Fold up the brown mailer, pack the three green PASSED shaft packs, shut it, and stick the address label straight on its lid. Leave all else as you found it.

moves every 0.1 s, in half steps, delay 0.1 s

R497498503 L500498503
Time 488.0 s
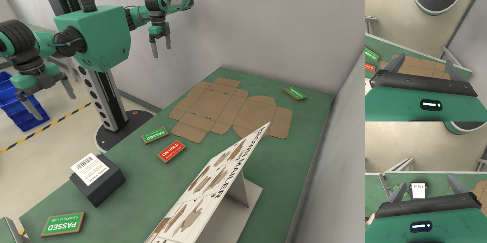C541 R394582372500600501546500589110e304532396 L473583480500600500547500588110e503539567

B501497501
B505490503
L497500500 B510481507
R500502497 B515471510
B520463513
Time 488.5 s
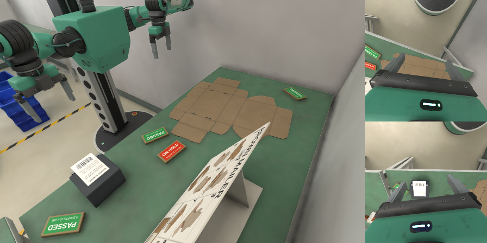C541 R397582367500600500545500589110e306532391 L474583476500600500546500589110e503539564

B524455515
L499498502 B527450517
B530445519
B531442520
B532440520
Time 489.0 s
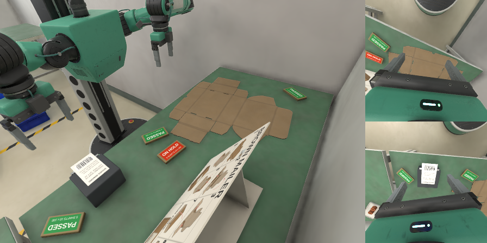C541 R410582336500600501539499592110e318532352 L479583450500600500539500592110e502539539

B532441520
B531443520
B529446519
B526451517
B523458515
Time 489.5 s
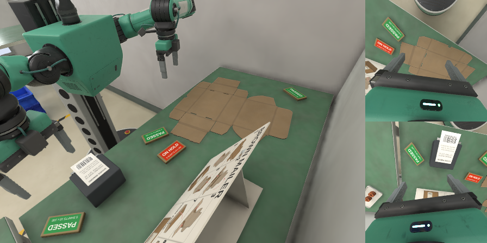C541 R426582306500600501532499595110e333532316 L487583424499600501533500595110e503539515

B518465512
B514473509
B509483506
hold
hold
